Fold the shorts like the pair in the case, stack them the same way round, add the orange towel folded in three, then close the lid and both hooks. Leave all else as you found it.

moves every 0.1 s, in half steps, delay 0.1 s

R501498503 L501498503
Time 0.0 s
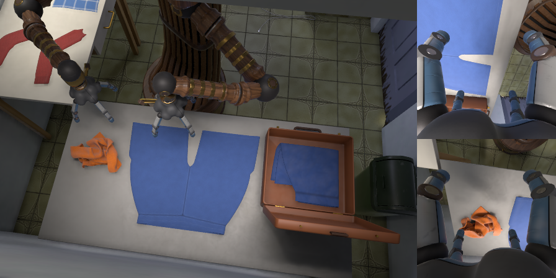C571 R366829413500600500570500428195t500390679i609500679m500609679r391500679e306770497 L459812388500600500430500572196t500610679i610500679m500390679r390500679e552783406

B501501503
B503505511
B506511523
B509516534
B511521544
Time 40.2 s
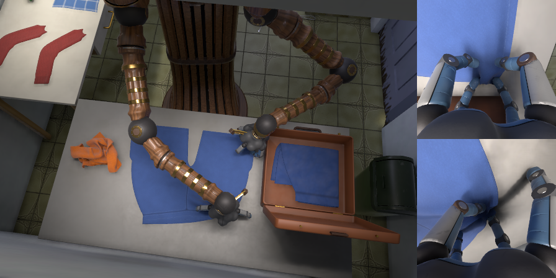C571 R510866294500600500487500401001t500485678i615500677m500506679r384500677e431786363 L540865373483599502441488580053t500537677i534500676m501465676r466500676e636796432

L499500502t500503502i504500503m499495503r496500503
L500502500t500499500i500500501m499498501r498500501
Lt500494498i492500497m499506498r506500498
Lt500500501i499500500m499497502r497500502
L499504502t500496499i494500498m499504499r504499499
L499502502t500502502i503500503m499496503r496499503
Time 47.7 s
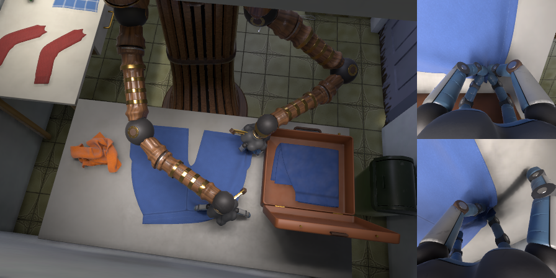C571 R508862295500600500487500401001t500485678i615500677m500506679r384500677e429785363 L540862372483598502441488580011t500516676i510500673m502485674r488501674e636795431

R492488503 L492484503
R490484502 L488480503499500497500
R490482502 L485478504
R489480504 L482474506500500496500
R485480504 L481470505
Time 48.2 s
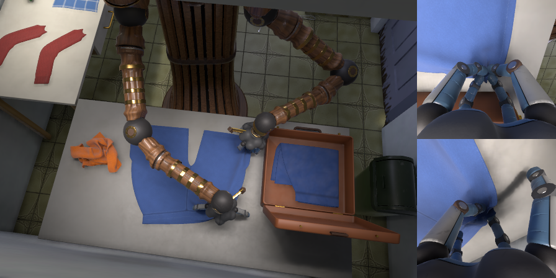C571 R506858295500600500487500401001t500485678i615500677m500506679r384500677e426785363 L538857372484599502441489580011t500516676i510500673m502485674r488501674e635794427

R483476504498502499500 L476468505
R481474503 L473466506499500497500
R481474505500500500500 L471464507500500496500e487486455
R479474504e487486494 L469462506500500496500
R477472503e483484495 L466460507500500496500
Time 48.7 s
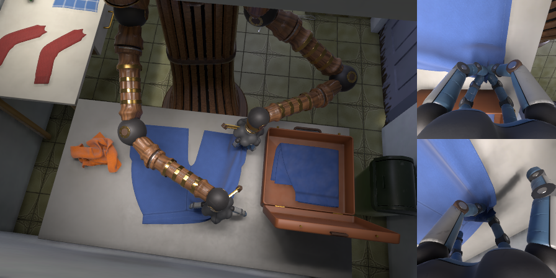C571 R502852295500600499486499401001t500485678i615500677m500506679r384500677e420783362 L532848373487599501440491580011t500516676i510501673m502485674r488501674e632791417

R474472504 L464460508500500496500
R472472505 L459460509500500496500
R472470505 L457458508500500496500e473464432
R470470504 L455458509500500496500e474442424
R470472504 L453460508501500494500e467452425
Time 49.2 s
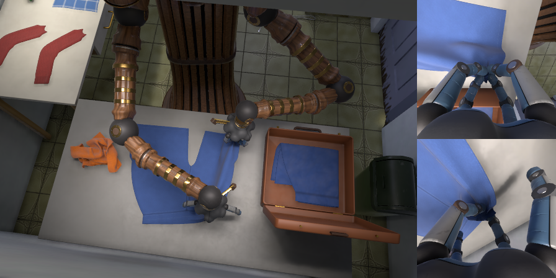C571 R496846296500600499486499401001t500485678i615500677m500506679r384500677e414782362 L523838375491600501440494580011t500516676i510501673m502485674r488501674e626787405

R466474503 L450460509501500494500e458454425
R465474505499500497500 L450460509499500493500e455436422
R463472504 L448462510499500493500e447440425
R461474505501500498500 L443462510501500494500e438456432
R462476503502500496500 L443464510501500494500e435438433
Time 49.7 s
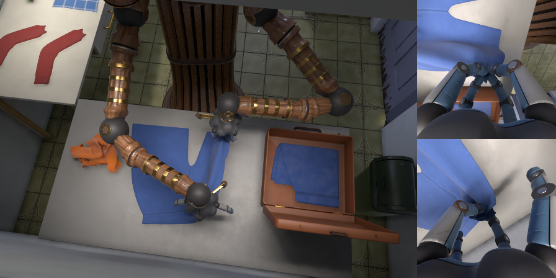C571 R486838297502600499486499401001t500485678i615500677m500506679r384500677e403781363 L508827377498600500439499580011t500516676i510500673m502486674r488501674e610769380

R463478504500500496500 L444466509499500493500e432432436
R463478506 L445468511499500493500e430454446
R463480506501500498500 L445470511501500494500e430474455
R466482503501500498500 L448472510500500496500e433480463
R466484503 L450474509500500496500e436462466
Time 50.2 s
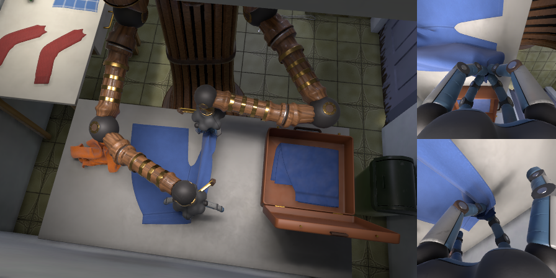C571 R477833297505600499486500401001t500485678i615500677m500506679r384500677e395781365 L495819379504600499439503579011t500516676i510500673m502486674r488501674e594757367

R468484504499500497500 L453478508500500496500e442436468
R471486503 L457480510500500496500e446452475
R474488504 L461482509500502496500e451480481
R477488503 L466482507e458486486
R482490501 L471486507499500497500e466490488
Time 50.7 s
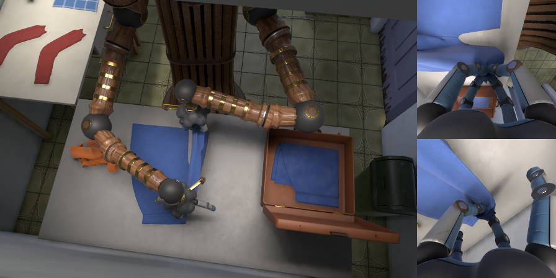C571 R468829298507600499486499401001t500485678i615500677m500506679r384500677e387781368 L481813381509600499440507580011t500516676i510500673m502486674r488501674e575745358

R486494503500500500500 L475488507
R491494501
hold
hold
hold
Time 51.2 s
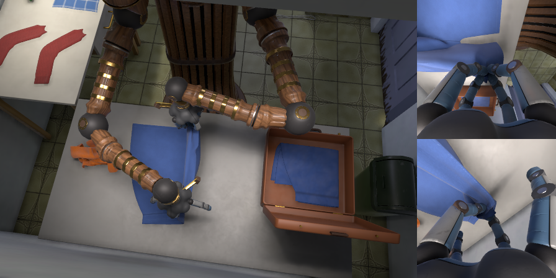C571 R465828298507600499486500401001t500485678i615500677m500506679r384500677e386781368 L477811381510599498440508579011t500516676i510500673m502486674r488501674e570744357

L501498503
hold
hold
hold
hold
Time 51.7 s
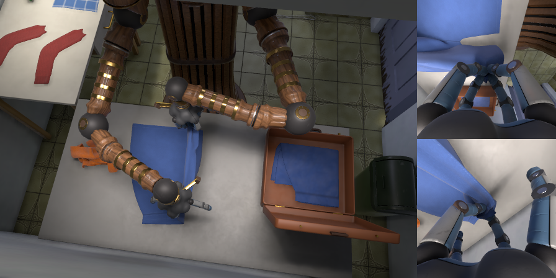C571 R465828298507600499486500401001t500485678i615500677m500506679r384500677e386781368 L477811381510599498440508580011t500516676i510500673m502486674r488501674e570744357

hold
hold
hold
hold
hold
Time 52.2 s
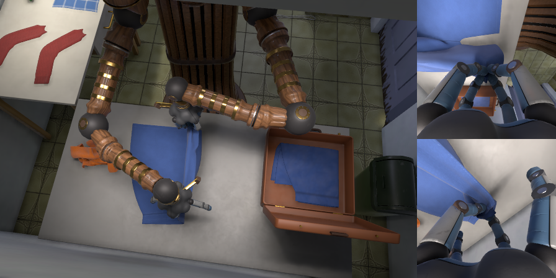C571 R465828298507600499486500401001t500485678i615500677m500506679r384500677e386781368 L477811381510599498440508580011t500516676i510500673m502486674r487501674e570744357

hold
hold
hold
hold
hold
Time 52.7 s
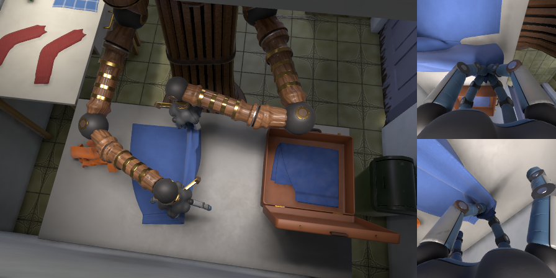C571 R465828298507600499486500401001t500485678i615500677m500506679r384500677e386781368 L477811381510599498440508580011t500516676i510500673m502486674r487501674e570744357

R502498501 L503500503
R504498500 L506500502 B500499500
R506498501 L507500503 B500497500
R509498499 L508500501 B499496500
R509498499 L510498502 B499496500
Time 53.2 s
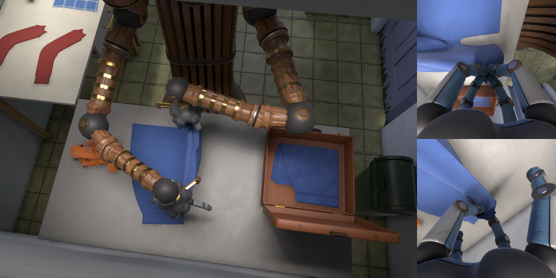C571 R466828298507600499486500401001t500485678i615500677m500506679r384500677e386781368 L477811381510599498440507579011t500516676i510500673m502486674r487501674e570744357

R511498500 L512498503 B499495500
R513498499 L515498500 B499493500
R516498498 L518500499 B499492500
R519498497 L517500501 B498492500
R520500498 L519498502 B498491500
